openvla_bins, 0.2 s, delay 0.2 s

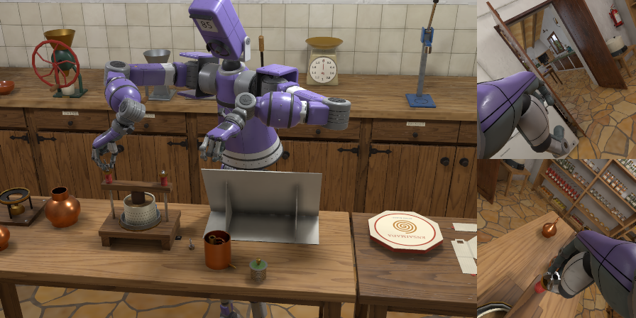R -459 22 1932, 0 90 45, -100 4 -7, 11, tips 14 32 125, 24 56 125, 6 59 125, -10 43 55. L -89 12 1700, -25 97 8, 48 5 88, 25, tips 16 -19 107, 17 -74 108, 6 -44 74, -10 -40 66. Base. Camera 1959, -2 -90 -43

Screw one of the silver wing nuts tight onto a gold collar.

128 128 128 128 129 129 0 128 128 128 128 128 128 128 128 128 128 128 128 128 128 128 128 128 128 65 128 128 128 128 128 128 128 128 128 128 128 128 128 128 128
